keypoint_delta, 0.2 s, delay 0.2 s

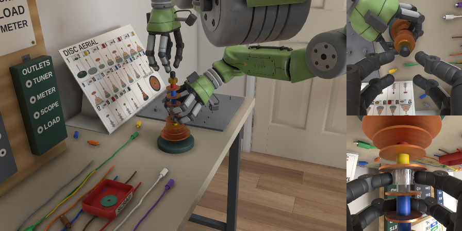R -32 415 860, -80 52 -29, 34 0 -94, 22, tips 17 -20 131, 18 18 131, -18 10 128, -18 -11 128. L -30 273 877, 0 100 0, -50 0 -87, 26, tips 19 21 147, 18 -21 146, -18 -21 146, -18 21 147. Base. Camera 520, -2 44 90, 100 4 0

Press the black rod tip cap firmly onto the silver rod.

R500500500502500497499500505t500501499i500498499m500499499r500501499 L500519500498500496502500504t500500500i500500500m500500500r500499500 B500500500
